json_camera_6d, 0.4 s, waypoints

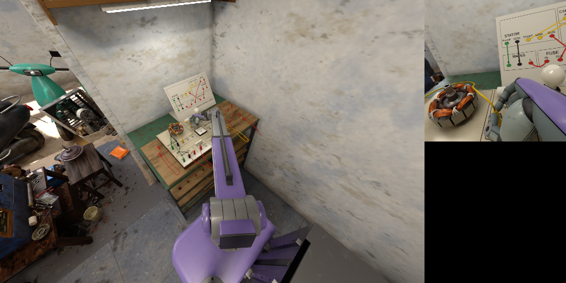R -167 -122 1079, -63 74 25, -53 -64 55, 0, tips 20 37 105, 20 56 103, 7 32 71, -8 28 65, -17 31 57. Base. Head -42 50. Camera 1673, 0 -65 -76
{"arm": {"position": [-0.167, -0.122, 1.079], "rotation": [-0.565, -0.212, -0.798, -0.533, -0.644, 0.549], "gripper": 0.000, "thumb": [0.020, 0.037, 0.105], "index": [0.020, 0.056, 0.103], "middle": [0.007, 0.032, 0.071], "ring": [-0.008, 0.028, 0.065], "little": [-0.017, 0.031, 0.057]}, "base": [0.000, 0.000, 0.000], "head": [-0.734, 0.866]}

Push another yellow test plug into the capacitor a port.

{"arm": {"position": [-0.166, -0.117, 1.084], "rotation": [-0.566, -0.212, -0.797, -0.534, -0.642, 0.550], "gripper": 0.000, "thumb": [0.020, 0.055, 0.091], "index": [0.022, 0.042, 0.093], "middle": [0.007, 0.032, 0.070], "ring": [-0.008, 0.028, 0.063], "little": [-0.017, 0.031, 0.058]}, "base": [0.000, 0.000, 0.000], "head": [-0.734, 0.866]}
